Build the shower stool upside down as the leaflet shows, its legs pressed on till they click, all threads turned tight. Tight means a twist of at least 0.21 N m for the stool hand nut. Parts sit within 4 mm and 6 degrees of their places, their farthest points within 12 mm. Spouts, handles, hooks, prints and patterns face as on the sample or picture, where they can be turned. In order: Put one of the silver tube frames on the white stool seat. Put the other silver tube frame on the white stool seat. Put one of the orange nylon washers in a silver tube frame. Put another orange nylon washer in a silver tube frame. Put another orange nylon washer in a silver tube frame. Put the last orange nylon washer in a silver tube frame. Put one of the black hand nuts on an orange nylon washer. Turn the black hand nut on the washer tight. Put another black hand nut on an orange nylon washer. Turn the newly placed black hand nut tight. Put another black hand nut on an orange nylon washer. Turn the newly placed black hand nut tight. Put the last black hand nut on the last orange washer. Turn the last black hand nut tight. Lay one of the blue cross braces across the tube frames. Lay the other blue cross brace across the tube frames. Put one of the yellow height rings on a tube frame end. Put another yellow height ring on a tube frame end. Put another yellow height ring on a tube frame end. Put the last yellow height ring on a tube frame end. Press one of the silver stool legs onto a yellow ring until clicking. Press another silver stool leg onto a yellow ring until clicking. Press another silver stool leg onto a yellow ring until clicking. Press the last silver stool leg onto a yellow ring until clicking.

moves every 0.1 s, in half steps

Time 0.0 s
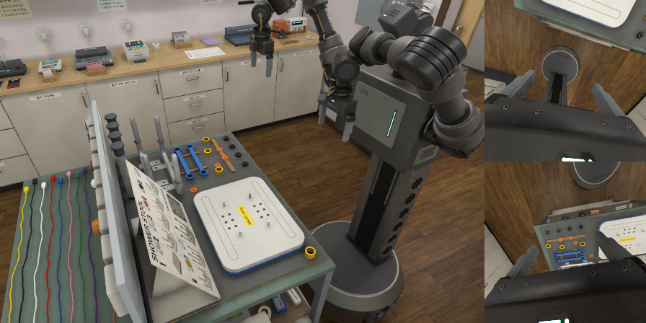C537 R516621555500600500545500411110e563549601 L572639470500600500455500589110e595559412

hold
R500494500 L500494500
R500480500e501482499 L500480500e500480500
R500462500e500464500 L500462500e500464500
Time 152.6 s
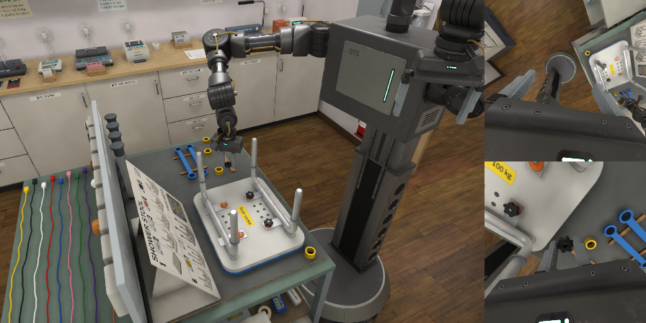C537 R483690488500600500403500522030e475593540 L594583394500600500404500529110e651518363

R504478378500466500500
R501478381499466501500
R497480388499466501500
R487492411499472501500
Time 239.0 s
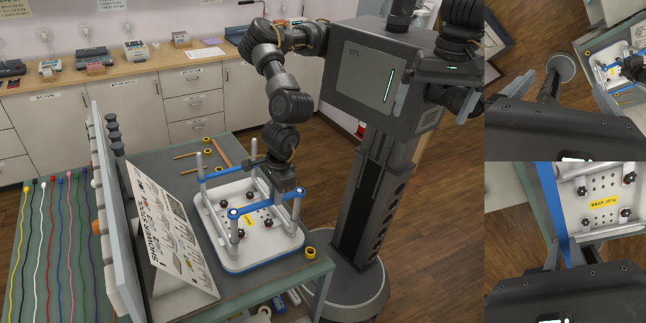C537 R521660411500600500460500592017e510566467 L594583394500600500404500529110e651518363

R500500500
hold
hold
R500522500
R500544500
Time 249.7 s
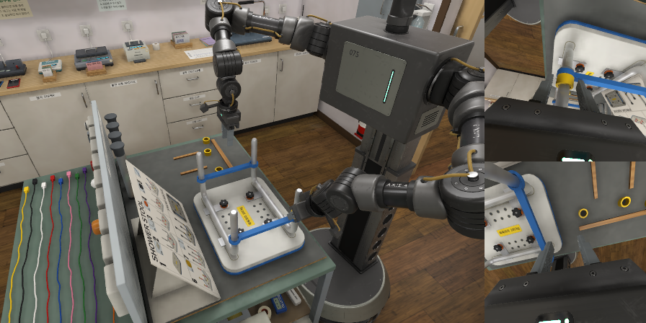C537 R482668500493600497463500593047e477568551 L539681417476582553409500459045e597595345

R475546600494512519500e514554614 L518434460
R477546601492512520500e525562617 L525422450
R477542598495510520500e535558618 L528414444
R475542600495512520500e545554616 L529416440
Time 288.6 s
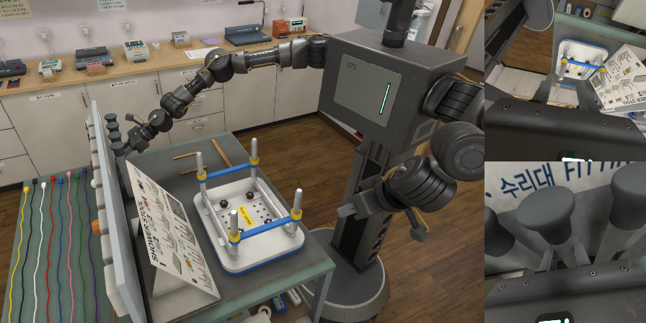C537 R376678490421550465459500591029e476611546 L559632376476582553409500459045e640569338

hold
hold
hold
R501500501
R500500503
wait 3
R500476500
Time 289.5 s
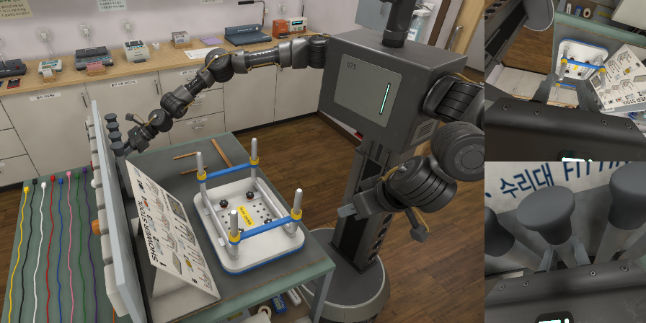C537 R376678490421550465459500591029e476611546 L559632376476582553409500459045e640569338

R501450501
R506424500500496500500e497440530
R518418501500492500500
R544412503500484500500
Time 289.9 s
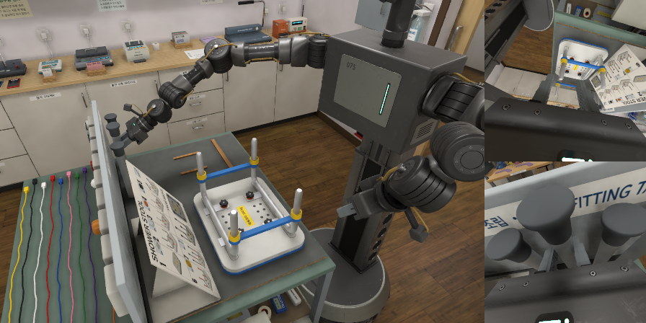C537 R378667490422550463457500590029e476602552 L559632376477582553409500459045e640569338

R568412509500476500500
R587414513500472500500
R597416514500470500500
R602422511499470499500
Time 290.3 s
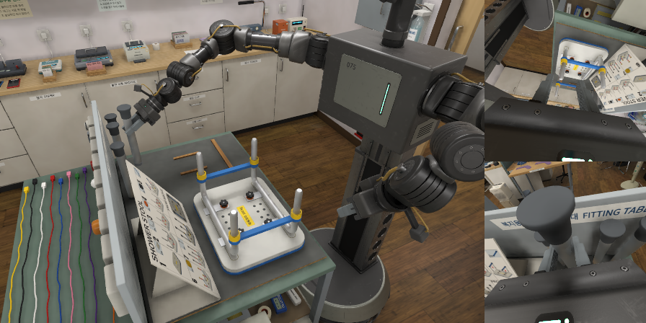C537 R393650493429550451443499582029e480590571 L559632376477582553409500459045e640569338

R602426508499470499500e541462588
R605430499500470500500
R607434491500470500500
R611440481500472500500
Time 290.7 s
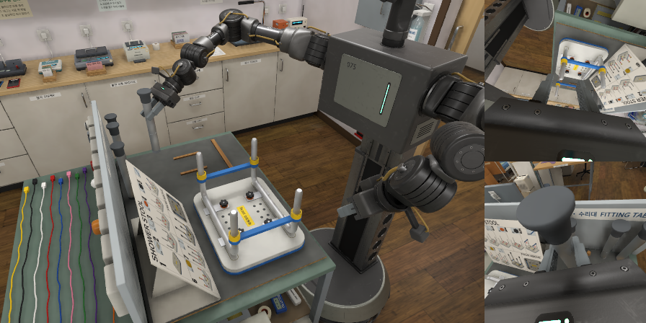C537 R414636493440550438428499569029e489584587 L559632376477582553409500459045e640569338

R612446471499472499500
R615452459500470500500
R616456452500470500500
R614462445500470500500e506480503
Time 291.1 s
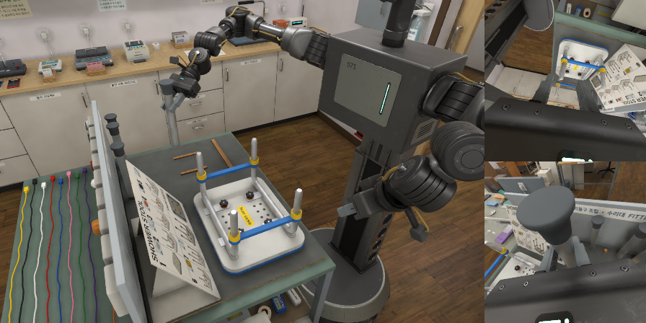C537 R436626486453550427416499554029e493582594 L559632376476582553409500459045e640569338

R613464441500470500500
R611470437500470500500
R610472435500470500500
R609474432499470499500
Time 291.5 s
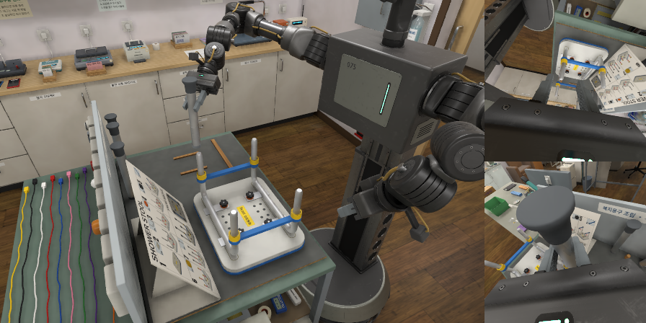C537 R458620474468550420407499537029e492578591 L559632376476582553409500459045e640569338

R608476431500472497500e481466455
R606480427501472499500e478458447
R605482426500472500500e477462437
R604482427500470500500e478464430
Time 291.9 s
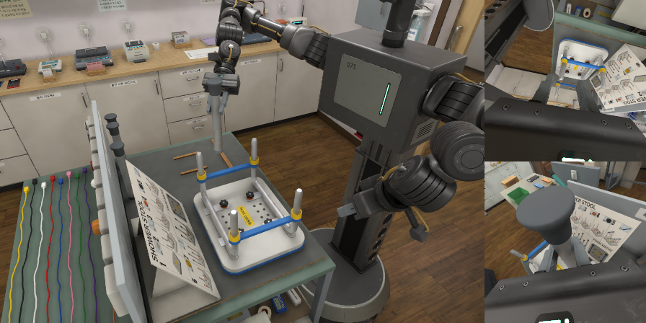C537 R479616460484550415402500518029e488571581 L559632376476582553409500459045e640569338

R604484427500470500500
R603484424500470500500
R603486424499472499500
R602486426499472499500e485468407
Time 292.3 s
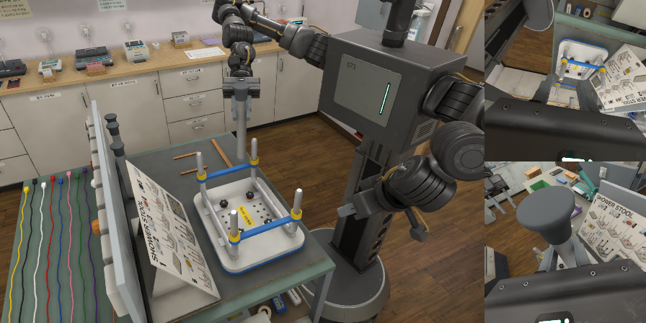C537 R499613445501551414400500499029e483565564 L559632376476582552409500459045e640569338

R604486427500472500500
R602488428500472500500
R602490428500472500500
R604492427497472500500e505484389
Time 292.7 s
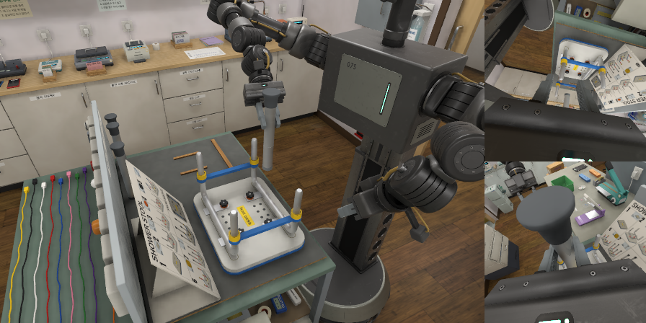C537 R519611430518551416402500479029e482559544 L559632376476582553409500459045e640569338

R602496428499472501500e509484391
R594504434500474500500e512494396
R580512443500478500500e510506411
R551524466499486499500e502518439
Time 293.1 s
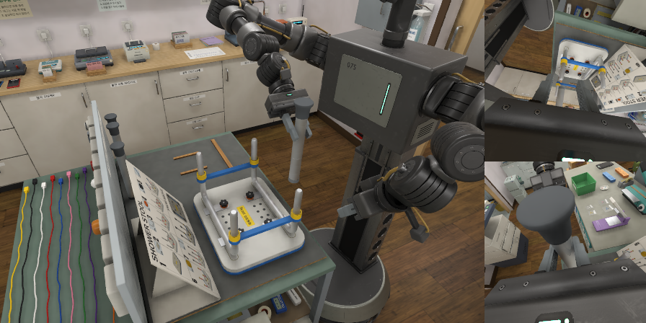C537 R538612417532551420407500463029e484558524 L559632376476582553409500459045e640569338

R522532488499492499500
R503524500
R499512504
hold
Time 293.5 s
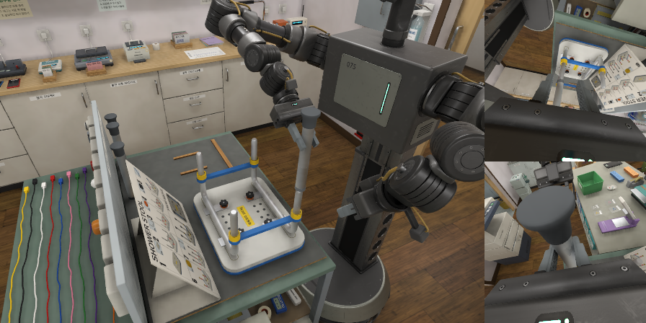C537 R541616415535550421409500459029e483562520 L559632376477582553409500459045e640569338

hold
R501500499
hold
hold
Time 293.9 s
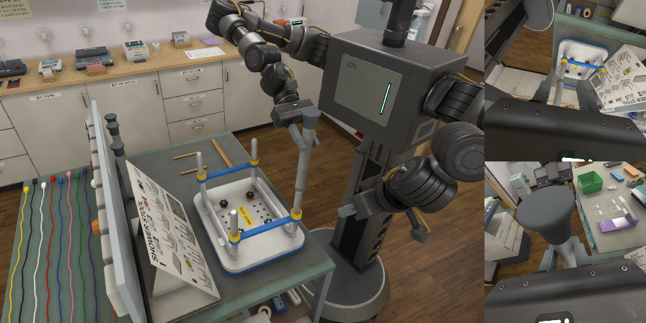C537 R541616415535550421409500459029e483562520 L559632376476582553409500459045e640569338

hold
hold
hold
hold
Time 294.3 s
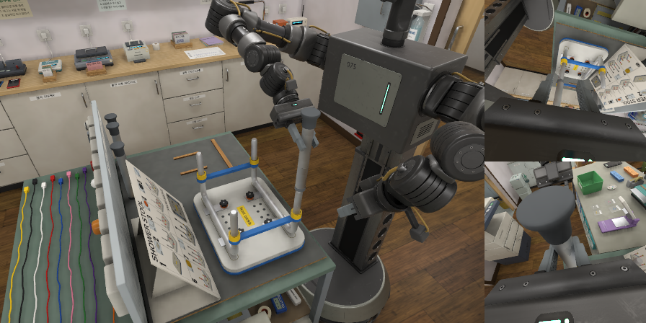C537 R541616415535550421409500459029e483562520 L559632376476582553409500459045e640569338

hold
R500502500
R500506500
R500510500
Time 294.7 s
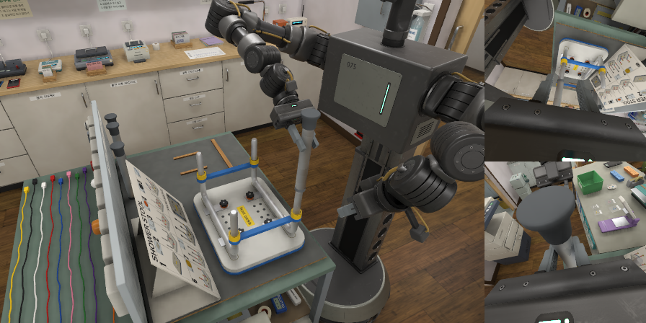C537 R541617415535550421409500459029e483562519 L559632376476582553409500459045e640569338

R500512500
R501512501
R501512501
R501510501
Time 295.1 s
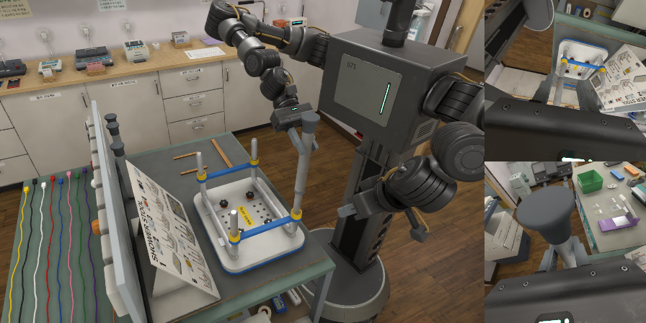C537 R541620415535550421409500459029e482564519 L559632376476582553409500459045e640569338

R500512500
R500508500
R500504500
hold
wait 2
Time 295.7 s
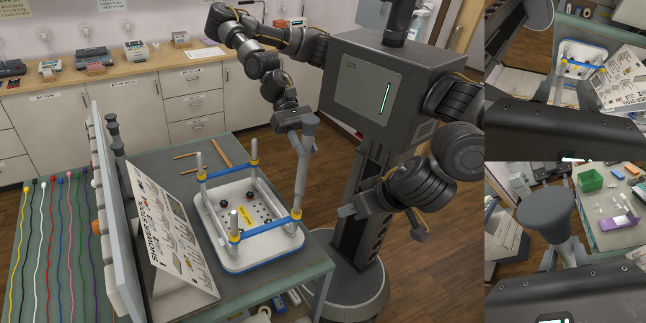C537 R541621415535550421409500459029e482566518 L559632376476582553409500459045e640569338

hold
R500498503
hold
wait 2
R500522500
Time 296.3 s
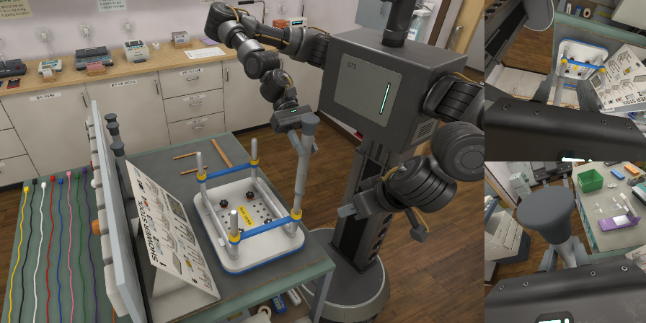C537 R541621415535550421409500459029e481566519 L559632376476582553409500459045e640569338

R500544500
R500562500e490546488
R500566500
R500562500
